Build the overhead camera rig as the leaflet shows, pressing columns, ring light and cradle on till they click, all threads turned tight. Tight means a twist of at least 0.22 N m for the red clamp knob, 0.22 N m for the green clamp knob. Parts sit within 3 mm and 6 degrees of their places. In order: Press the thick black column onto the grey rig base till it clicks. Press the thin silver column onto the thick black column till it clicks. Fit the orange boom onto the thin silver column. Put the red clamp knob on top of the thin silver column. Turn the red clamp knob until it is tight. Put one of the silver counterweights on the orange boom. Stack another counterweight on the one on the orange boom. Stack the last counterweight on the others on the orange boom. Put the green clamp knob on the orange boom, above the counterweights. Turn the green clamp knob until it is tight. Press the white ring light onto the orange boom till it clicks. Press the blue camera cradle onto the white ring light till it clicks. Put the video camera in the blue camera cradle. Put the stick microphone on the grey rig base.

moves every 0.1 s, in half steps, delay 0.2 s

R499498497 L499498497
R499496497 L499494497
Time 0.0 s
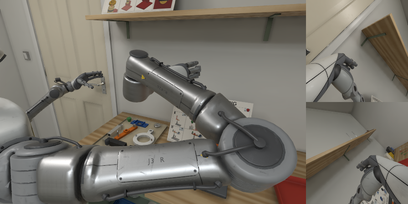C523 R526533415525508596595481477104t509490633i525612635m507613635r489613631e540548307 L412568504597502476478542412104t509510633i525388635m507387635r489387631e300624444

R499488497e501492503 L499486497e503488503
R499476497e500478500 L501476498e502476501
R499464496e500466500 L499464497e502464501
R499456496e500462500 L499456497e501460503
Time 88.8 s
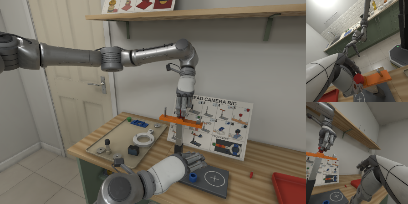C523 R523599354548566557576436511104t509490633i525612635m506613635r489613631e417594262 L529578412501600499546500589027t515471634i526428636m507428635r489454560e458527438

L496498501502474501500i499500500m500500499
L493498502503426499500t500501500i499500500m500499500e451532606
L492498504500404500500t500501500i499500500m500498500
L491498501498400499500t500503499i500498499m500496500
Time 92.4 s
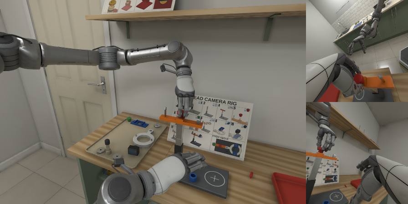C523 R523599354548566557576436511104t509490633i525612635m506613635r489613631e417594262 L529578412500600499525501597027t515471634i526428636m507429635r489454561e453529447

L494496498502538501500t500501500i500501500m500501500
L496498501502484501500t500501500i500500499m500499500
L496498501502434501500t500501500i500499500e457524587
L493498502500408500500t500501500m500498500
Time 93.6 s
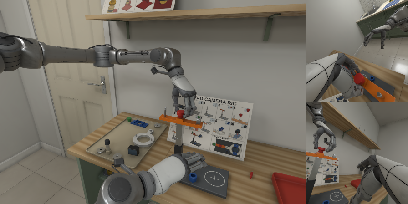C523 R523599354548566557576436511104t509490633i525612635m506613635r489613631e417594262 L529578412499600501422498563041t514477634i525420635m507421635r489457569e434529471

L498500495501402498500i500499500m500501500
L498498495501402498500t500497500i500503500m500504500
L499496496501400498500t501496500i500505500m500505500
L499496496503400499500i500504500m500505500
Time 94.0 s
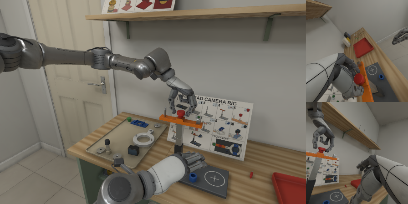C523 R523599354548566557576436511104t509490633i525612635m506613635r489613631e417594262 L529578412499600499400499504040t514477634i525420635m507421635r489457571e435535468

L498498495503400499500t500497500i500505500m500505500
L497496497503430499500t500502500i500505500m500505500
L497496497503468499500m500505500
L496498499502492501500i500505500m500500499
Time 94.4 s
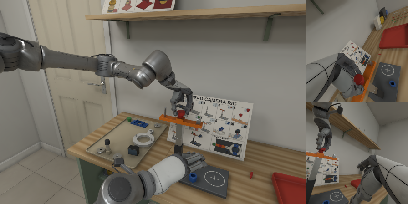C523 R523599354548566557576436511104t509490633i525612635m506613635r489613631e417594262 L529578411500600499422499438031t515474634i525426635m507427635r489457571e444541456

Li500505500
Lt500499500i500501500m500502499
Lt500494499i499502499m500505499r500500499
Lt501490498i499504498m500506499r500500497
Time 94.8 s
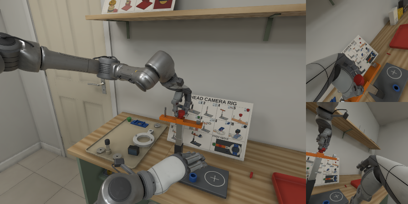C523 R523599354548566557576436511104t509490633i525612635m506613635r489613631e417594262 L529578412500600499426500432031t514476634i526430636m507429635r489457571e445541455

L497498497500502500500t501489498i499505498m500506498
L497498497500534500500t500491499r500500497e488488523
L497498497500578500500t500495499i500503499m500504499r500500497
L496498499498604499500t500494499r500500497
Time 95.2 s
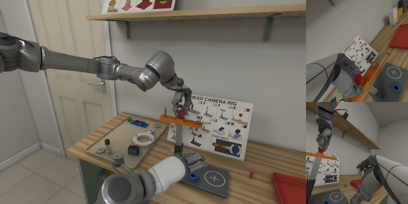C523 R523599354548566557576436511104t509490633i525612635m506613635r489613631e417594262 L529578411500600500424500435027t515473633i525430635m507430635r489457568e443540457

L496498499498610499500t500493499i499504499m500505499r500500497
L496498499498612499500t500492498i499505499r500499497e463464546
L496498499498612499500t500491498i499506499m499506498r500499497
L496498499498610499500t500492498r500499497
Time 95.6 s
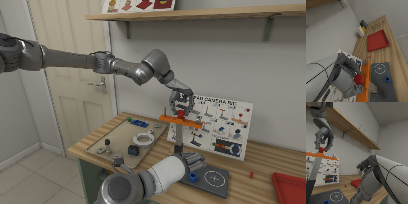C523 R523599354548566557576436511104t509490633i525612635m506613635r489613631e417594262 L529578411499600500400499504027t515473634i526430635m507430635r489457565e434534470

L497498501498606499500t500492499m500507498r500499498
L497498501498604499500t500492499
L498498499498604499500t500492498r500498499
L498498499497608501500t500492498
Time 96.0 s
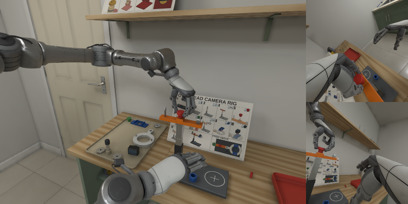C523 R523599354548566557576436510104t509490633i525612635m506613635r489613631e417594262 L529578411500600501441499581027t515473634i526430635m507430635r489455561e436528469

L498496499497612501500t500492498
L498496499500612500500t499493498
L498498499502608501500t499493498
L496498499502592501500t500496499i499504499m500504498
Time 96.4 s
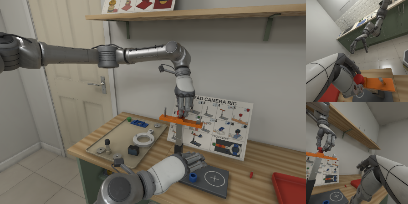C523 R523599354548566557576436511104t509490633i525612635m506613635r489613631e417594262 L529578411501600499518501598027t515472633i526429636m507430636r489454560e451528451

L494498498503554503500t500500501i500502500m500501500
L493498502504506501500t500501500i500501500m500499500
L492498504504454501500t500501500i500500499m500498500e473514560
L492498506502416501500t500501500m500498500
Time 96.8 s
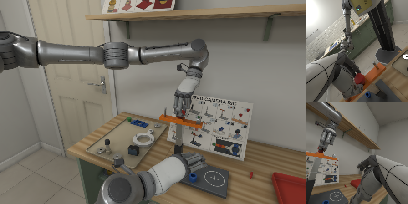C523 R523599353548566557576436510104t509490633i525612635m506613635r489613631e417594262 L530578411500600499557501582028t515472634i526427636m507430635r489454560e460524434

L492498504500402500500t500502500i499500500m500498500
L494496500498400499500t499504500i499497500m500496500e431514603
L497498497498400499500t499505500i499493500m500493499r500502504
L497498497498400499500i500493499m500493499r500501506
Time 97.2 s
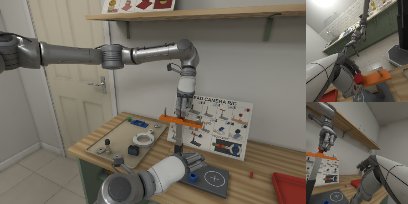C523 R523599354548566557576436511104t509490633i525612635m506613635r489613631e417594262 L529578412500600501501499600032t515474634i526426636m507426636r489454560e446528458

L497498497498400499500t500501501i500497500m500496500r500501506
L496496499499400497500m499500500r500501506
L495498496499400497500i500502500r500501505
L496498494499400497500m500501500r500501504
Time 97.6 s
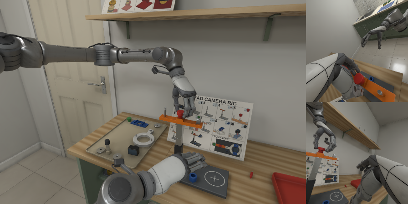C523 R523599354548566557576436511104t509490633i525612635m506613635r489613631e417594262 L529578412499600501427498568042t514478634i525420635m507420635r489455567e434527471

L498498495499400497500
L499498496501400498500t501496500i500502500m500502500
L499498496501400498500t501494500i500504500m500505500
L499496497501400498500i500504500
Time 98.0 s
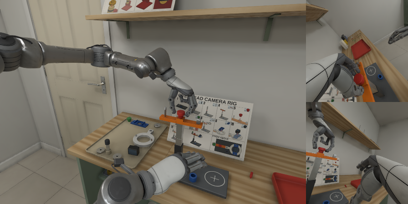C523 R523599354548566557576436511104t509490633i525612635m506613635r489613631e417594262 L529578412499600499401499511041t514478634i526421635m507421635r489456571e434532470

L499496497503400499500t501495500i500504500m500505500e556524430
L497496497504414499500t500499499i500504500m500505500
L498496495504452499500i500504500m500505500
L499496497502484501500i500505500m500505500
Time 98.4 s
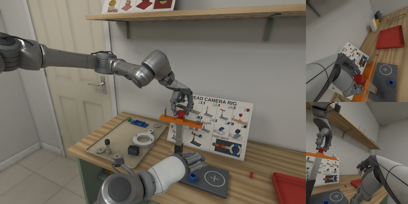C523 R523599354548566557576436511104t509490633i525612635m506613635r489613631e417594262 L529578412500600499422499438030t515473635i525427635m507427635r489456571e443538458

Lt500496500i500501500m500501500
Lt501490499i500501500m500502499r500500498
Lt501486497i499502499m500503498r500500497
L497498497500502500500t501489498r500500497
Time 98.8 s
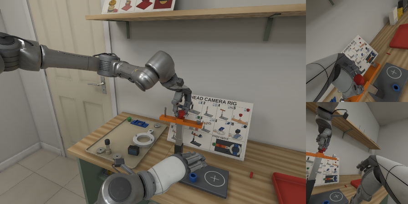C523 R523599354548566557576436511104t509490633i525612635m506613635r489613631e417594262 L529578412500600499426499433029t515473634i526428636m507429636r489456571e445538456

L499498497500536500500t501492498r500500497
L500498500500582500500t500493498r500500497e459478558
L497498501499606497500t500492498r500500497
L496498501499612497500t501490498r500500497
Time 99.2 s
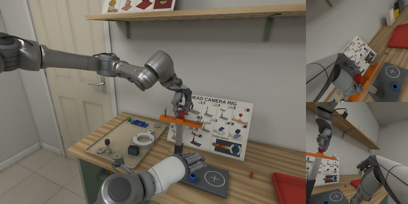C523 R523599354548566557576436511104t509490633i525612635m506613635r489613631e417594262 L529578411499600500415499448028t515472634i525428635m507428635r489456567e441536462

L498498499498610499500t501489498i500504499m500504499r500499497
L499498497498608499500t501489498i500505499r500499497
L498498499498604499500t500489498m500505498r500499497e502454507
L500498500498600499500t500489498r500499498
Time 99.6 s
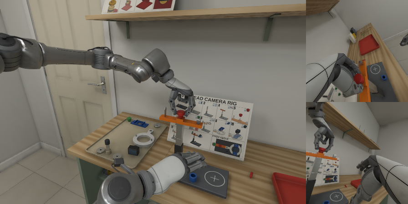C523 R523599354548566557576436511104t509490633i525612635m506613635r489613631e417594262 L529578411499600501404499526027t515471634i526428635m507428635r489456563e433529472

L500496500498600499500t500489498r500499498
L499496497498602499500t500490497r500499499
L499496497497606501500t500490497
L499496497499610502500t500490497
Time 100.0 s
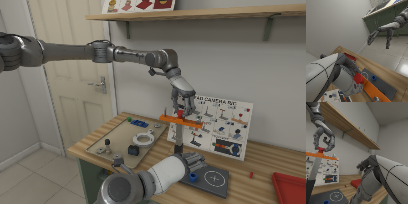C523 R523599354548566557576436511104t509490633i525612635m506613635r489613631e417594262 L529578412500600501448499585027t515471634i526428635m507428635r489454561e439525467

L498498495500612500500t500491498m500506498e592490375
L498498495500610500500t500491498i499507498
L495496496502596501500t500494499i499504499m500504499
L493496495501560503500t500499500i500501500m500501500
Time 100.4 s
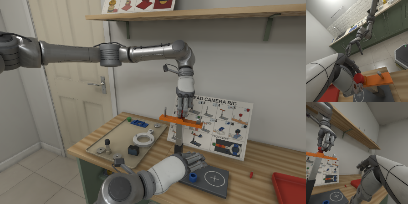C523 R523599354548566557576436511104t509490633i525612635m506613635r489613631e417594262 L529578412502600499535500594027t515470634i526426636m507428635r489454560e455524445

L494496498503512503500t500501500i500499500m500499500
L494498500504458501500e478502552
L491498501502420501500t500501500i500499500m500499500
L490498503499404502500t500501500m500498500
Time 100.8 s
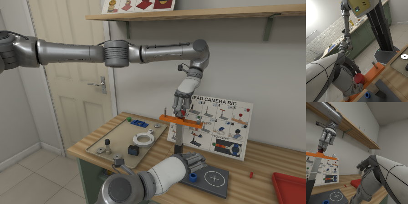C523 R523599353548566557576436511104t509490633i525612635m506613635r489613631e417594262 L530578411501600500546500589029t515471634i526425636m507427635r489454560e458523439

L494496500498400499500t499504500i500496500m500496500
L495496496498400499500t499505500m500495500r500501504
L495498496498402499500i499497500r500501506e438484574
L497498497498402499500r500501507
